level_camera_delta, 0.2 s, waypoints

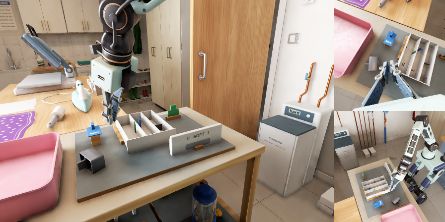R -168 197 501, -30 89 34, 45 -18 87, 7. Base. Camera 348, -1 35 94, 100 4 0

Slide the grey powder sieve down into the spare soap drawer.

R492505492500486488502
